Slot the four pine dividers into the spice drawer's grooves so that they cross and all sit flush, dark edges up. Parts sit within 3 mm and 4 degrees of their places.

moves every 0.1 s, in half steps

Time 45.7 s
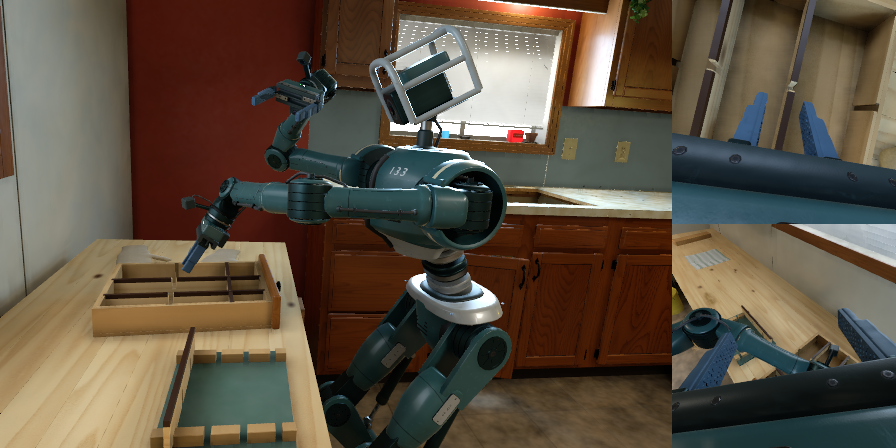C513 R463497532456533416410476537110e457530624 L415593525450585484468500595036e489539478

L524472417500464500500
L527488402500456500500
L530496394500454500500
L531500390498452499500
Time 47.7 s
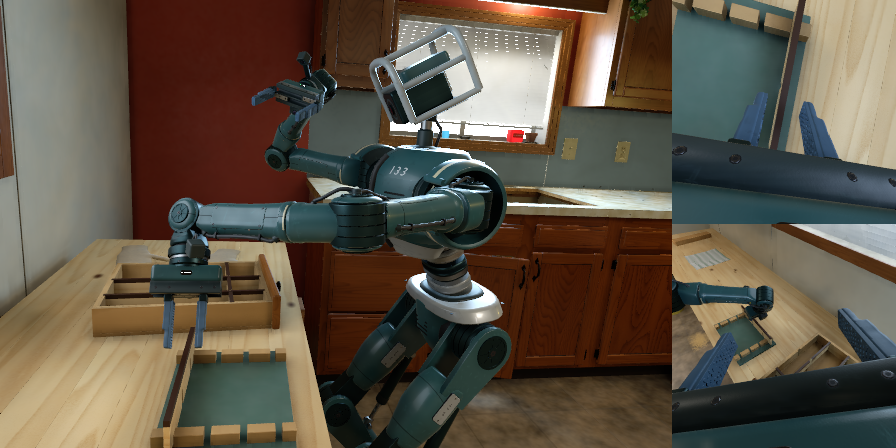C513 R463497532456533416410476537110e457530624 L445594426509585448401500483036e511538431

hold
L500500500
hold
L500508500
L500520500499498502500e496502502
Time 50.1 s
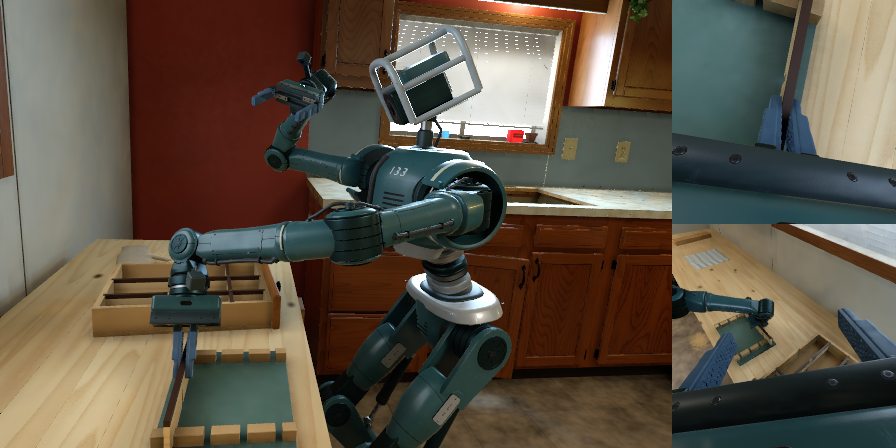C513 R463497532456533416410476537110e457530624 L445607426509585448402500482007e510543432

L500460500
L500434500
L500414503500502500500
L499410507500506500500
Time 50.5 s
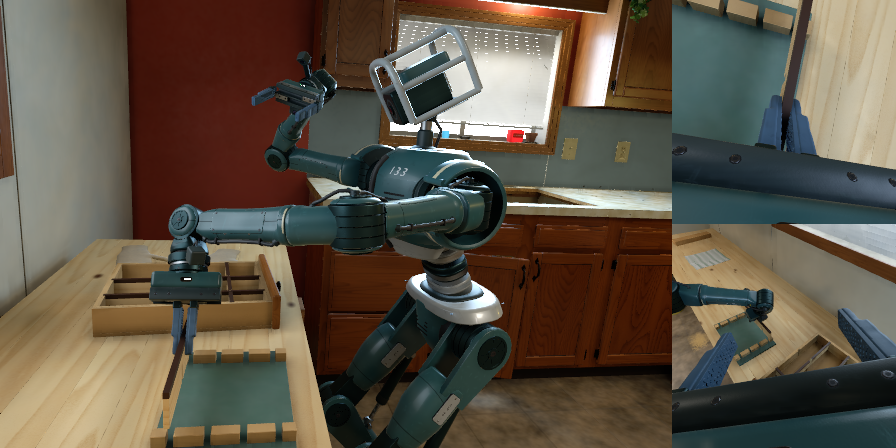C513 R463497532456533416410476537110e457530624 L445594426509585448401499483007e511537431

L491426516498518499500
L481456534498534499500
L474480549498548499500
L471494555500554500500
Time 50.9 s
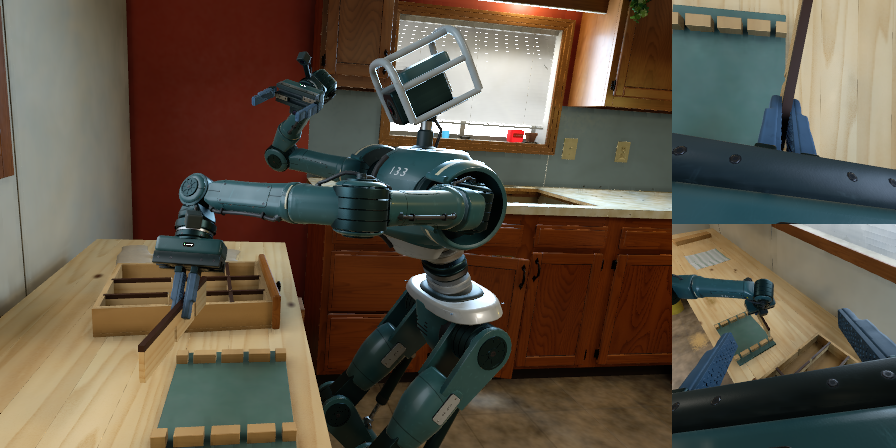C513 R463497532456533416410476537110e457530624 L441583432497584446400500506007e511532431

L469500558500558500500
L468500559500560500500
L469500560500560500500
L471500562500558500500
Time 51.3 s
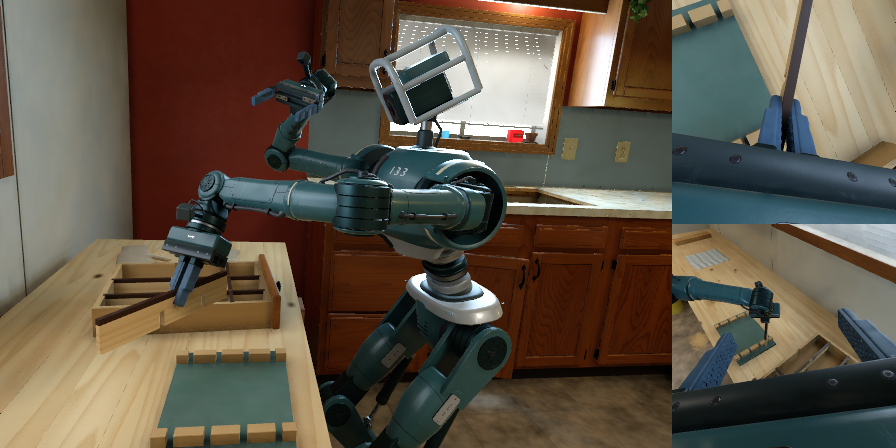C513 R463497532456533416410476537110e457530624 L435583445474584453412500548007e512531430

L471500562500558500500
L471500565501558498500e503494500
L472500563501558498500
L472500566500560500500
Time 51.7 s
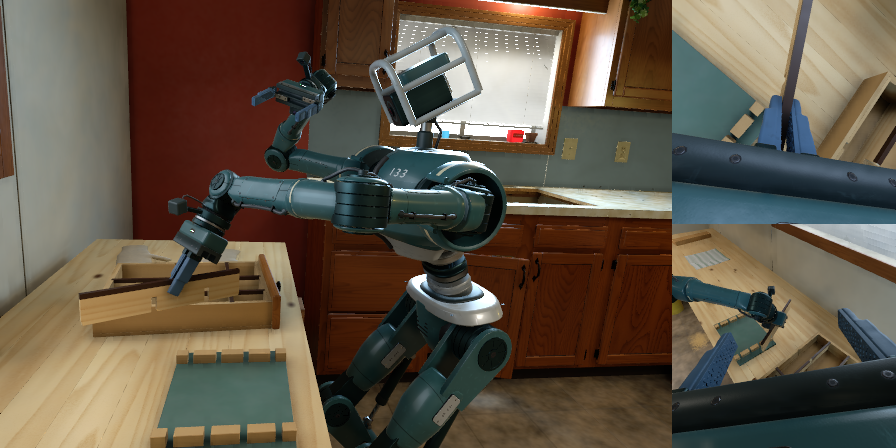C513 R463497532456533416410476537110e457530624 L429583459458585468441501581007e511531431

L474500564502558501500
L474502564502558501500
L475500566500558500500
L475500566500558500500
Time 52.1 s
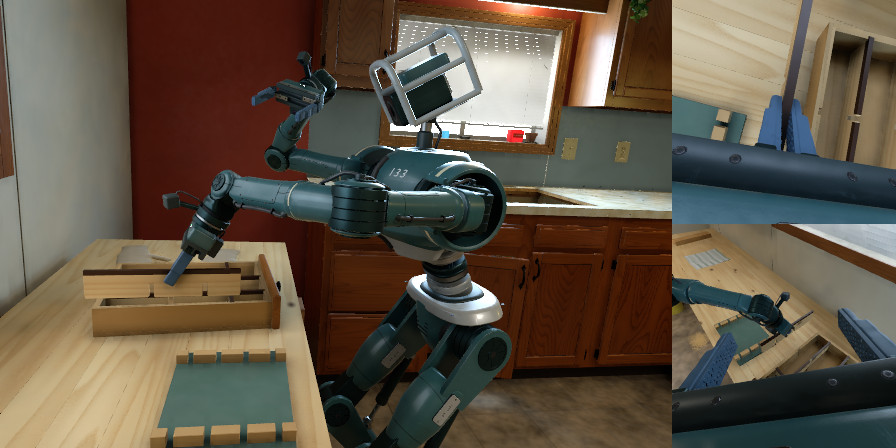C513 R463497532456533416410476537110e457530624 L423583473448585490481500598007e510533432

L477500567500560500500
L478500565500560500500
L479498564500560500500
L481500562500560500500e479512524
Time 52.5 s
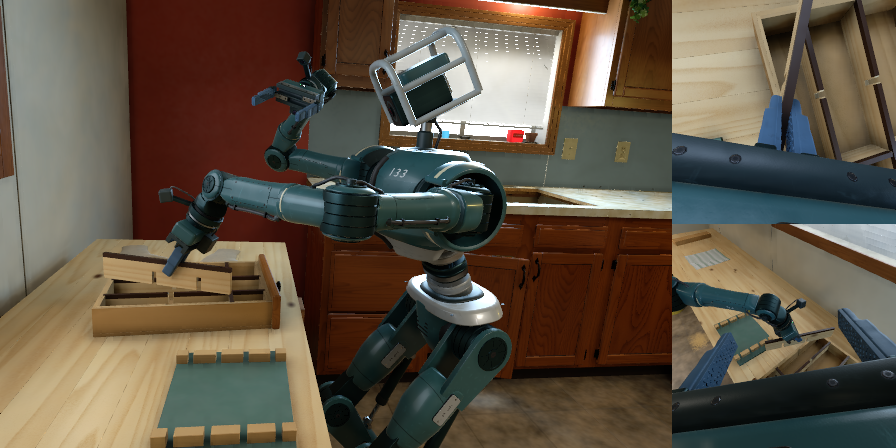C513 R463497532456533416410476537110e457530624 L418583487449585513525500597007e507535436

L482500561502558501500e479508527
L483500559502560501500e473516535
L484500558499560502500
L486500556499560502500
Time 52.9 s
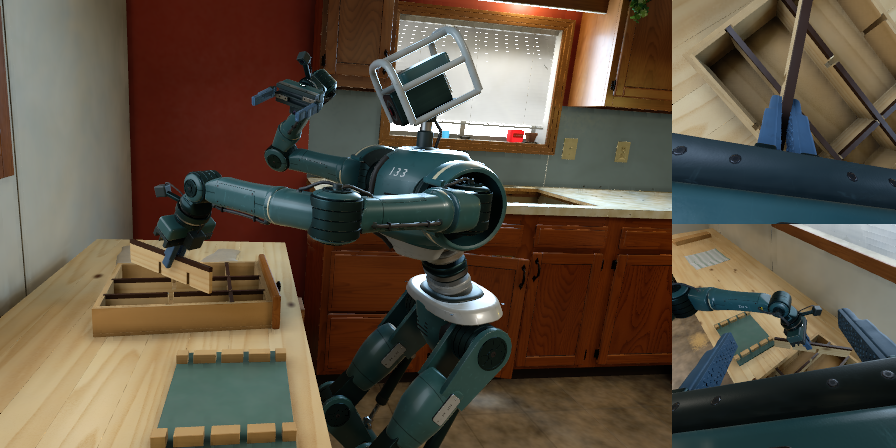C513 R463497532456533416410476537110e457530624 L414583500460585534564499577007e501538443

L486502556500558500500
L486500556500558500500
L487504555499554502500
L486510554499548502500
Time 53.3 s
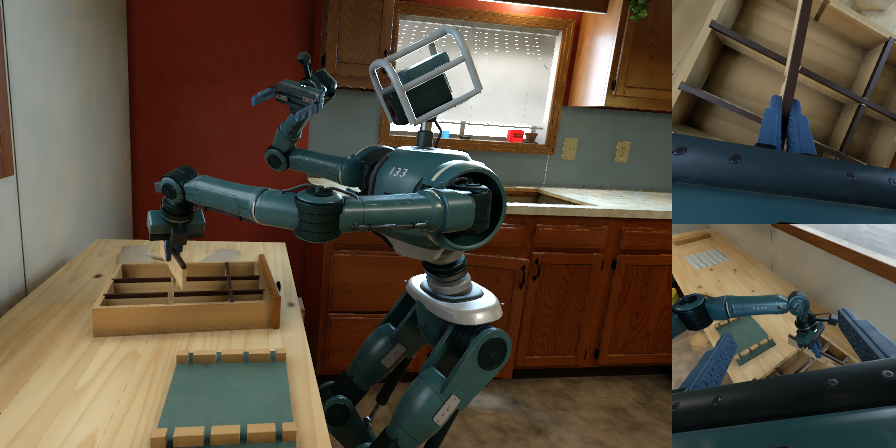C513 R463497532456533416410476537110e457530624 L412584512477585548590499544007e494541458

L486516546499536502500
L491522535500520500500
L494518519502508501500
L496508507
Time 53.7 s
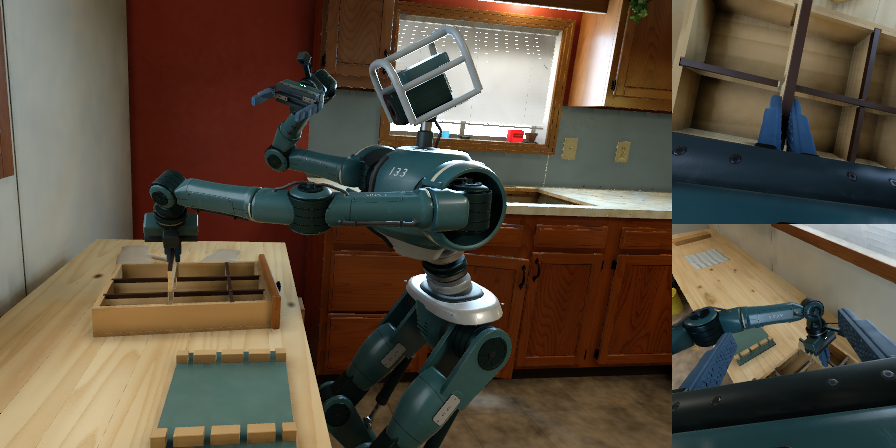C513 R463497532456533416410476537110e457530624 L409588520486585552596499527007e490542474

hold
hold
hold
L498508499
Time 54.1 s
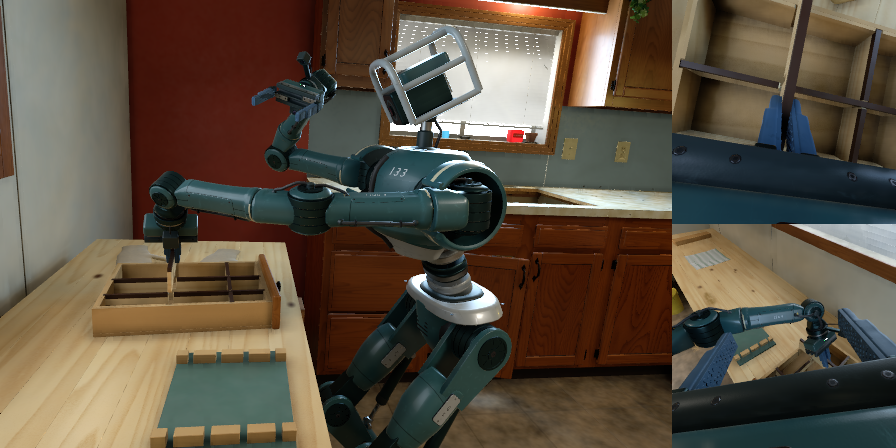C513 R463497532456533416410476537110e457530624 L409588520486585552596500527007e490542474

L498518499498502499500
L500528500
L500530500
L498528499
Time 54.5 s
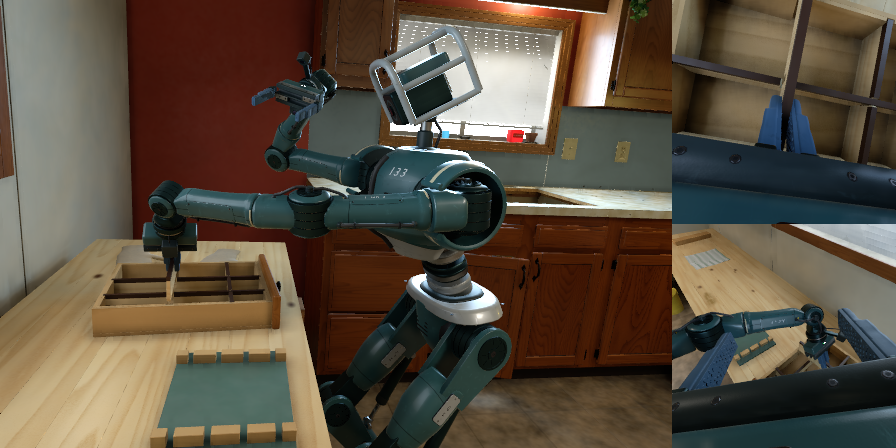C513 R463497532456533416410476537110e457530624 L409594520487585551597499526007e490544476

L500526500
L500534500
L500542500
L500546500
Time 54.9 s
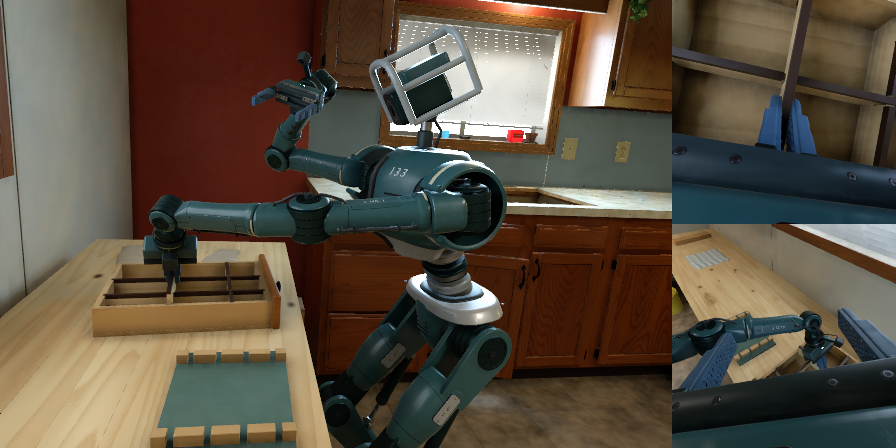C513 R463497532456533416410476537110e457530624 L409601520487585551597499526007e490548478

L500544500
L500534500
L500522500
L500510500
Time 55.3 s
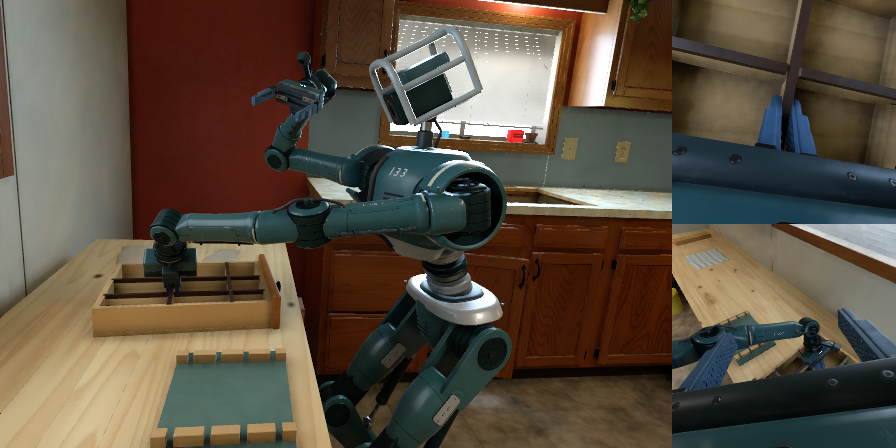C513 R463497532456533416410476537110e457530624 L409608520487585551597499526007e490551482

hold
hold
L500502500500500500540
L500502500500500500540
L500502500500500500538
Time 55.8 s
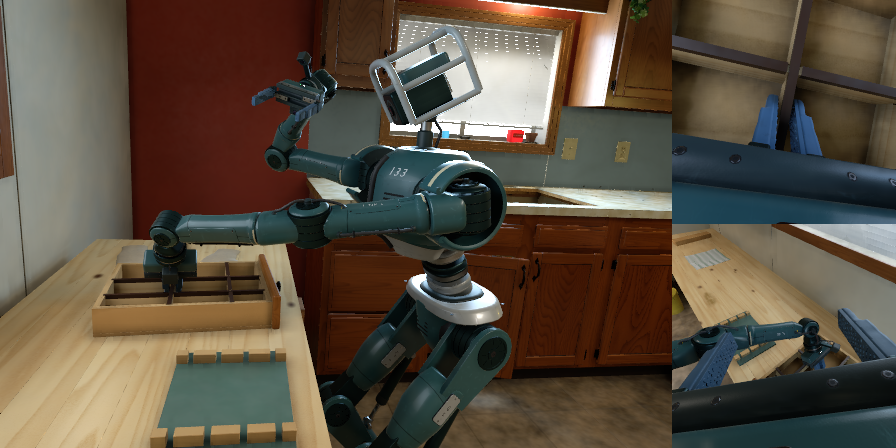C513 R463497532456533416410476537110e457530624 L409608520487585552597499526019e490551482

hold
hold
hold
hold
